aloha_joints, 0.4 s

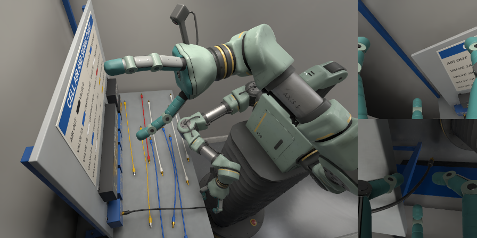R joints 67 4 -88 114 99 -119 6, 358 87 848, 15 11 -98, -77 63 -5, 57, tips 0 -32 146, 29 17 146, -38 22 145. L joints 139 11 -95 67 -139 82 -51, 655 42 1535, 98 0 -17, 0 -100 0, 142, tips 0 82 147, 71 -41 147, -71 -41 147. Torso joints 362. Base. Camera 673 286 1732, -29 -61 -74, -93 35 8
[2.423, 0.186, -1.660, 1.170, -2.427, 1.427, -0.890, 1.00, 0.000, 0.082, 0.147, 0.071, -0.041, 0.147, -0.071, -0.041, 0.147, 1.176, 0.062, -1.535, 1.993, 1.730, -2.075, 0.111, 0.40, 0.000, -0.032, 0.146, 0.029, 0.017, 0.146, -0.038, 0.022, 0.145, 0.362, 0.000, 0.000, 0.000]

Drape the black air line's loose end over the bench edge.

[2.420, 0.185, -1.660, 1.166, -2.428, 1.425, -0.890, 1.00, 0.000, 0.082, 0.147, 0.071, -0.041, 0.147, -0.071, -0.041, 0.147, 1.152, 0.088, -1.483, 2.036, 1.693, -2.063, 0.095, 0.37, 0.000, -0.035, 0.148, 0.030, 0.017, 0.146, -0.029, 0.017, 0.147, 0.362, 0.000, 0.000, 0.000]
